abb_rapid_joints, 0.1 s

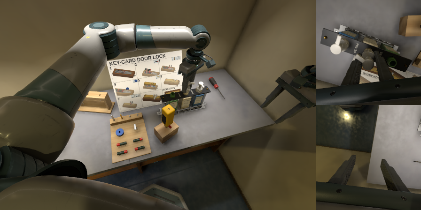R joints 90 55 -86 110 -89 93 -69, 569 -320 220, 0 0 -100, 84 55 0, 68. L joints 89 18 -92 86 89 -88 131, 648 37 174, 0 0 -100, -89 46 0, 33. Torso joints 762. Base. Camera 129 22 661, 59 20 -78, 31 -95 0
T_ROB_R: MoveAbsJ [89.8,55.3,-85.9,109.7,-89.0,93.4,-69.0], vmax, fine, tool0;
T_ROB_R: g_MoveTo 67.9;
T_ROB_L: MoveAbsJ [88.8,17.7,-91.6,86.0,88.8,-87.8,130.7], vmax, fine, tool0;
T_ROB_L: g_MoveTo 32.7;
Set_torso [762.4];
Set_base [0.0,0.0,0.0];

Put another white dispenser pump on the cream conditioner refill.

T_ROB_L: MoveAbsJ [88.5,17.5,-91.7,85.8,88.6,-87.7,130.7], vmax, fine, tool0;
T_ROB_L: g_MoveTo 24.3;
Set_base [0.1,0.0,0.0];
